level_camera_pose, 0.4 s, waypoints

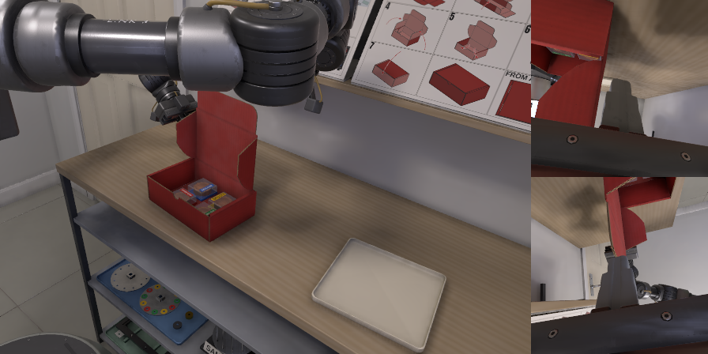R 9 307 827, -52 70 49, -66 3 -75, 0. L -158 502 1011, 60 60 -53, 66 0 75, 0. Base. Camera 1417, 4 52 85, 100 -7 0
R502577457448570549434503425000 L460626503560560447566500575000 B500500500

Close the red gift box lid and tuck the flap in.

R480575477451573548434505425000 L467637497561558445567500574000
